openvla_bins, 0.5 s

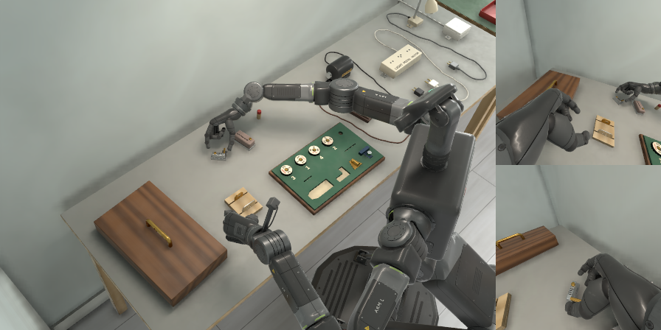R -100 -66 1755, -9 99 10, -100 -9 3, 39, tips 15 10 124, 14 83 125, 6 44 74, -10 40 66, -21 39 60. L -15 141 1428, 12 -12 98, 98 19 -10, 24, tips 16 -20 124, 15 -74 125, 6 -43 74, -10 -40 66, -22 -39 60. Base. Camera 1406, 3 -61 -80

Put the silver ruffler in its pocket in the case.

127 144 136 128 129 129 80 129 134 128 129 122 128 128 128 128 128 128 128 128 128 128 128 128 128 128 128 128 63 128 128 128 128 128 128 128 128 128 128 128 128 128 128 128 128 128 128
